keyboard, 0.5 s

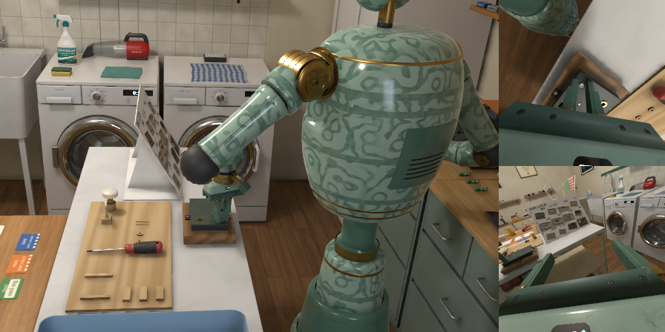R 376 714 1834, -93 14 35, 35 1 94, 110. L -27 840 1475, -1 100 0, -86 -1 -51, 16. Base. Camera 910, 3 41 91, 100 -6 0

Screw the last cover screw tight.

L> r1 s1 q58
